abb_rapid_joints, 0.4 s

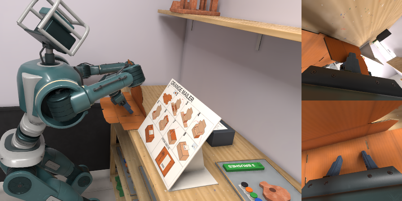R joints 106 -11 -109 98 67 -85 120, 429 102 838, 63 -9 -77, -14 -99 0, 60. L joints 66 51 -55 63 130 -94 42, 519 264 887, -11 -86 -49, 54 -47 70, 0. Torso joints 262. Base. Camera -28 -1097 1408, 41 84 -37, 91 -41 8
T_ROB_R: MoveAbsJ [105.5,-10.5,-109.1,97.7,66.7,-84.6,120.3], vmax, fine, tool0;
T_ROB_R: g_MoveTo 59.6;
T_ROB_L: MoveAbsJ [65.8,50.8,-55.3,63.0,130.2,-94.1,41.7], vmax, fine, tool0;
T_ROB_L: g_MoveTo 0.0;
Set_torso [261.9];
Set_base [0.0,0.0,0.0];

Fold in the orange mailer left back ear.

T_ROB_R: MoveAbsJ [104.2,-10.6,-109.9,97.0,66.8,-83.2,120.0], vmax, fine, tool0;
T_ROB_R: g_MoveTo 59.7;
T_ROB_L: MoveAbsJ [76.1,47.5,-61.8,53.0,119.0,-98.6,30.5], vmax, fine, tool0;
Set_base [0.3,0.0,0.0];
